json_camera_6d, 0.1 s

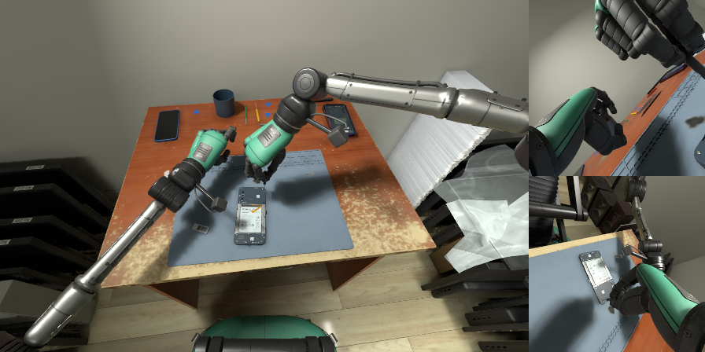R 4 -1 518, 1 52 86, -86 45 -26, 0, tips 13 38 125, 21 48 122, 4 54 123, -9 33 67, -19 34 62. L -93 -85 608, 26 -20 94, -38 88 29, 10, tips 17 -29 107, 18 -65 108, 6 -43 74, -10 -40 66, -21 -40 60. Base. Head 0 44. Camera 1258, 0 -60 -80
{"right": {"position": [0.004, -0.001, 0.518], "rotation": [0.517, 0.730, -0.447, -0.856, 0.446, -0.261], "gripper": 0.000, "thumb": [0.013, 0.038, 0.125], "index": [0.021, 0.048, 0.122], "middle": [0.004, 0.054, 0.123], "ring": [-0.009, 0.033, 0.067], "little": [-0.019, 0.034, 0.062]}, "left": {"position": [-0.093, -0.085, 0.608], "rotation": [0.886, 0.439, -0.152, -0.384, 0.876, 0.292], "gripper": 0.010, "thumb": [0.017, -0.029, 0.107], "index": [0.018, -0.065, 0.108], "middle": [0.006, -0.043, 0.074], "ring": [-0.010, -0.040, 0.066], "little": [-0.021, -0.040, 0.060]}, "base": [0.000, 0.000, 0.000], "head": [0.003, 0.766]}

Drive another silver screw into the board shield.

{"right": {"position": [0.003, 0.001, 0.518], "rotation": [0.370, 0.789, -0.491, -0.929, 0.328, -0.172], "gripper": 0.000, "thumb": [0.011, 0.046, 0.122], "index": [0.020, 0.047, 0.122], "middle": [0.005, 0.049, 0.120], "ring": [-0.009, 0.033, 0.067], "little": [-0.018, 0.034, 0.063]}, "left": {"position": [-0.093, -0.085, 0.609], "rotation": [0.886, 0.439, -0.152, -0.384, 0.876, 0.292], "gripper": 0.010, "thumb": [0.017, -0.028, 0.107], "index": [0.018, -0.065, 0.108], "middle": [0.006, -0.043, 0.074], "ring": [-0.010, -0.040, 0.065], "little": [-0.021, -0.040, 0.060]}, "base": [0.000, 0.000, 0.000], "head": [0.004, 0.766]}
